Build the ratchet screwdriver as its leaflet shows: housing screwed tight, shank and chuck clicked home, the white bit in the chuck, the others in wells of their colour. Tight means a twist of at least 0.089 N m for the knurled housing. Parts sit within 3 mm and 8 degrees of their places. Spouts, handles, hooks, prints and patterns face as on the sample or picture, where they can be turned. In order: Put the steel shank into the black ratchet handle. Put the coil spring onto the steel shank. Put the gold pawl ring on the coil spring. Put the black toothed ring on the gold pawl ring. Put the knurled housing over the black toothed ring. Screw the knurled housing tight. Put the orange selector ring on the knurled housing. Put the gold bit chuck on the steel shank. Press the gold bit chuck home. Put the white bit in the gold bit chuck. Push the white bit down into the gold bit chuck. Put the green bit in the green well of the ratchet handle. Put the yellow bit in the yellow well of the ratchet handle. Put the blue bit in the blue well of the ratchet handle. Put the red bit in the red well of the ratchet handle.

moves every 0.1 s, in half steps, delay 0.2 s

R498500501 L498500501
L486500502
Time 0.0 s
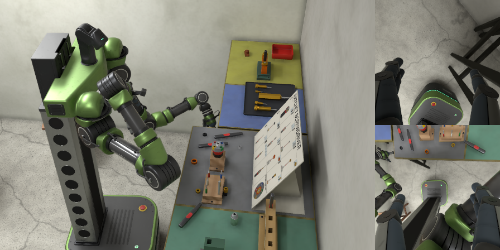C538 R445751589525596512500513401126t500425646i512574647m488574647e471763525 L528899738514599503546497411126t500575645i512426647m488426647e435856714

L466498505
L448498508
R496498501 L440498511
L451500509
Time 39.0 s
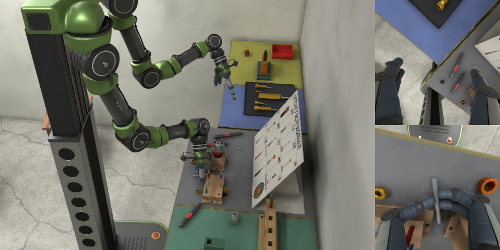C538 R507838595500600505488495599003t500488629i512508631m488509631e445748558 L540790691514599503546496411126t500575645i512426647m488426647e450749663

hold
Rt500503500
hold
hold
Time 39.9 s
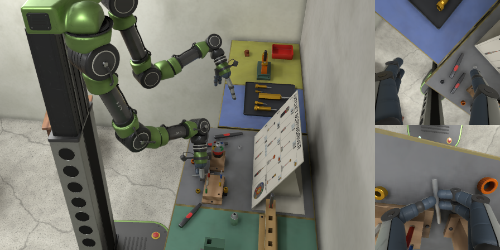C538 R507838595499600506488494599002t500489628i512508630m488508631e445748558 L540790691514599503546496411126t500575645i512426647m488426647e450749663

R497504499504500501500
R497504499504500501500
R497504499504500501500
R497504499506500500500
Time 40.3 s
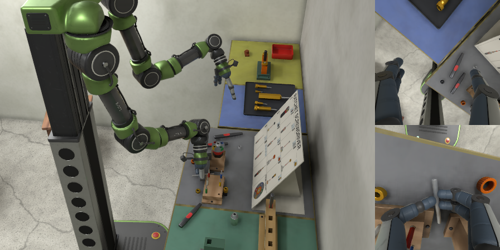C538 R507838595499600508488492599002t500489628i512508630m488508631e444748557 L540790691514599503546496411126t500575645i512426647m488426647e450749663

Ri500498499
R497506499504500501500t500502500
R497506499504500501500
hold
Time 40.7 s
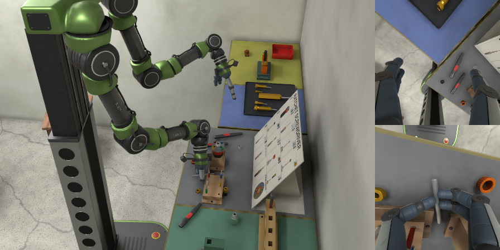C538 R507838595499599511488489599002t500489628i512508630m488508631e444749556 L540790691514599503546496411126t500575645i512426647m488426647e450749663

hold
hold
Rt500502500i500497499
hold
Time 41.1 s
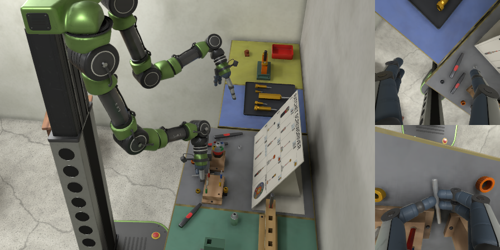C538 R507838595499599512488488599002t500489628i512508630m488508631e443749556 L540790691514599503546496411126t500575645i512426647m488426647e450749663

hold
R498502501
R497500499
R497496499
R497494499
R497492499
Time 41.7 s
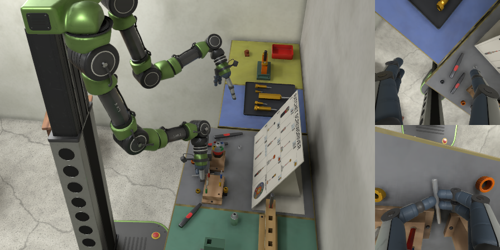C538 R507838595499599512488488599002t500489628i512508631m488508631e443749555 L540790691514599503546496411126t500575645i512426647m488426647e450749663

R497492499
hold
Rt500503498i500497498m500497498
Rt500504498
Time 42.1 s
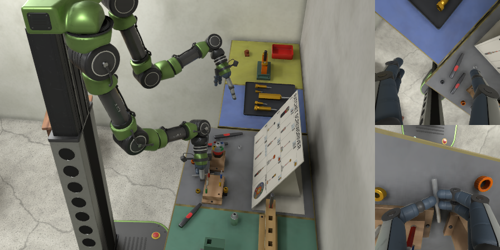C538 R507838595499599512488488599001t500489629i512508631m488508631e443749555 L540790691514599503546496411126t500575645i512426647m488426647e450749663

R499498498i500496498m500496498
hold
Rt500501499i500498499m500498499
Rt500501500m500499500
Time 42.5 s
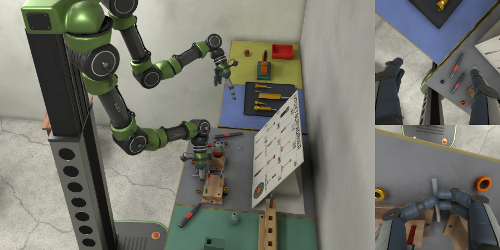C538 R507837595499599512488488599000t500491628i512507630m488507630e443749555 L540790691514599503546496411126t500575645i512426647m488426647e450749663

Ri500499500
Rt500499500i500501500m500501500
Rt500498500i500503500m500503500
Rt500496500i500504500m500504500
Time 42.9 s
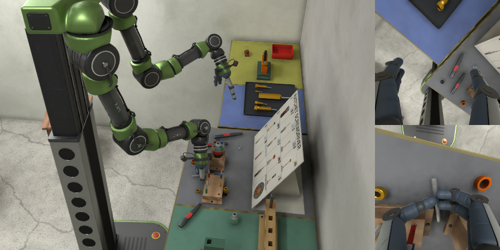C538 R507837595499599512488488599000t500490628i512506630m488507630e443749555 L540790691514599503546496411126t500575645i512426647m488426647e450749663

Rt500494500i500508500m500508500
hold
Rt500497501
Ri500502501m500502501
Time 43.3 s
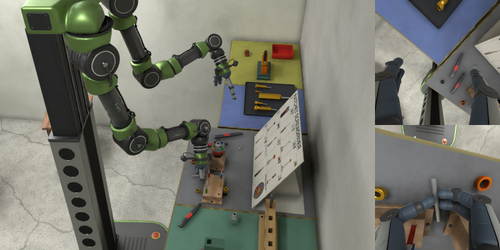C538 R507837595499599512488488599007t500487628i512511630m488511630e443749555 L540790691514599503546496411126t500575645i512426647m488426647e450749663

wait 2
R497500497498500501500
R497502497
R497502497496500499500
R497504497
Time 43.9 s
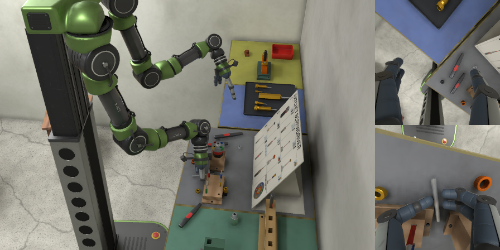C538 R507837595499599512488488599015t500484629i512515631m488515631e443749555 L540790691514599503546496411126t500575645i512426647m488426647e450749663

R497506497
R497508499
R497508499
Rt500499501
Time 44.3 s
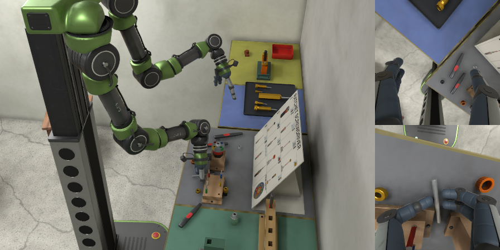C538 R507838595499599510488490599015t500484629i512515631m488515631e443749556 L540790691514599503546496411126t500575645i512426647m488426647e450749663

hold
hold
Rt500502502i500495500m500496500
Rt500503502m500495500
Rt500503501i500495500m500495500
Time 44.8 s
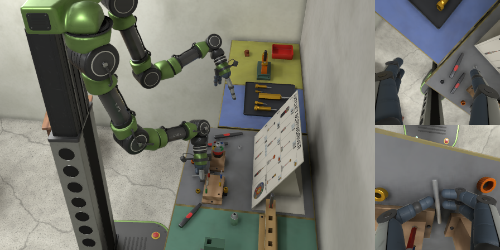C538 R507838595499600510488490599014t500484628i512515631m488515631e443749556 L540790691514599503546496411126t500575645i512426647m488426647e450749663

Rt500504501i500494500m500495500
Rt500504501i500495500m500495500
Rt500501501i500497500m500495500
Ri500499499m500499499
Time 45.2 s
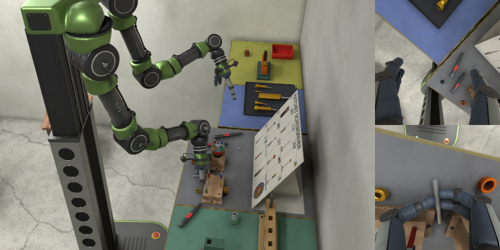C538 R507838595499600510488490599005t500488628i512510631m488510631e443749556 L540790691514599503546496411126t500575645i512426647m488426647e450749663

Rt500502499i500497498m500498498
hold
Rt500503499m500497498
hold
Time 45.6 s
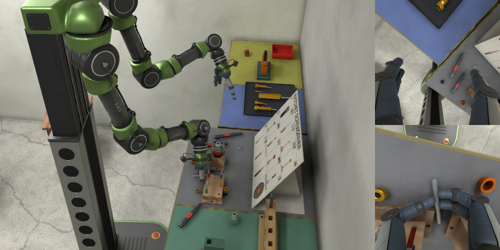C538 R507838595499599510488490599003t500489629i512508631m488508631e443749556 L540790691514599503546496411126t500575645i512426647m488426647e450749663

hold
R497500499
R497496499
R499492496
R499488496
hold
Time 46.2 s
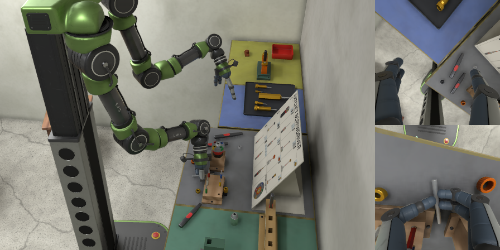C538 R507838595499599510488490599002t500489628i512508631m488508631e443749556 L540790691514599503546496411126t500575645i512426647m488426647e450749663

Ri500497498m500498499
Rt500502499
Ri500498499
Ri500498500m500499500
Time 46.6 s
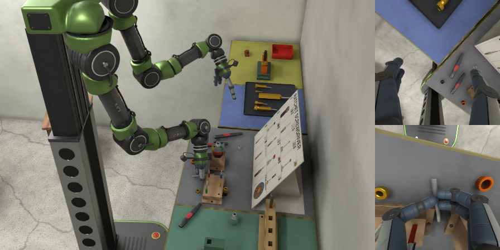C538 R507837595499599510488490599000t500490628i512507630m488506630e443749555 L540790691514599503546496411126t500575645i512426647m488426647e450749663

Rm500499500
Rm500499500
Rt500501500i500499500m500499500
Rm500499500
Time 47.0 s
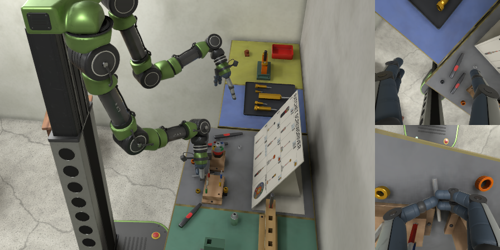C538 R507837595499599510488490599000t500492627i512504629m488505629e443749555 L540790691514599503546496411126t500575645i512426647m488426647e450749663

hold
Rt500498500i500502500m500502500
Rt500494502i500508501m500507501
Rt500491502i500511501m500510501
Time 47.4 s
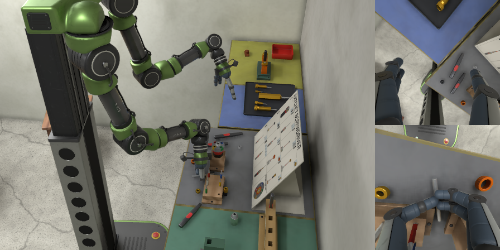C538 R507837595499599510488490599000t500493627i512504630m488505629e443749555 L540790691514599503546496411126t500575645i512426647m488426647e450749663

Ri500510501m500509501
hold
hold
hold
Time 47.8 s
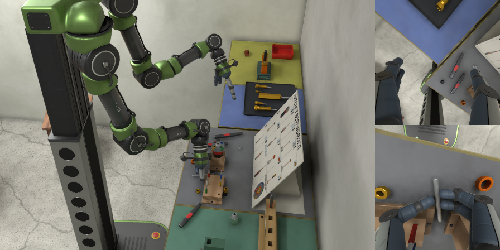C538 R507837595499599510488490599011t500485629i512513630m488513630e443749555 L540790691514599503546496411126t500575645i512426647m488426647e450749663

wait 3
R497504499498498501500
R497508499
R497508499497498499500
hold
